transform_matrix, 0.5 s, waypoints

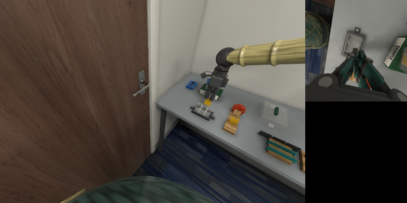R 748 -53 128, -1 0 -100, 97 -25 -1, 3. Camera 126 34 584, 67 30 -68, 41 -91 0
matrix: 0.245 0.969 -0.013 0.748 0.969 -0.245 0.003 -0.053 -0.001 -0.013 -1.000 0.128; gripper: 0.003

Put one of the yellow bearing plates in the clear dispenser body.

matrix: 0.249 0.968 -0.009 0.749 0.969 -0.249 0.006 -0.050 0.004 -0.010 -1.000 0.124; gripper: 0.000
